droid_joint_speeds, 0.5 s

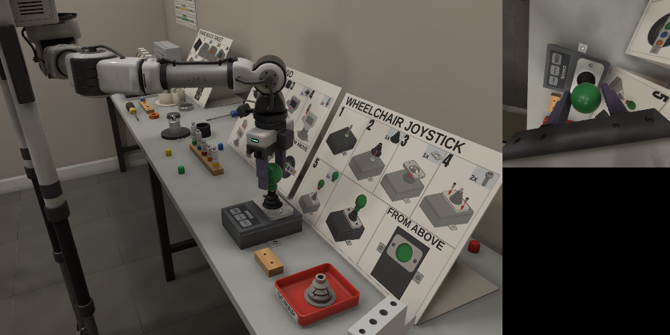R joints 96 93 -92 57 94 -89 32, 496 -613 123, 1 1 -100, 94 34 1, 55. Torso joints 652. Base. Camera 7 -1273 541, 50 75 -43, 82 -57 -4

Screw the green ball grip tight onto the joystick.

[0.01, -0.02, 0.03, 0.01, -0.03, -0.01, -2.09, 0.50, 0.004, 0.000, 0.000, 0.000]
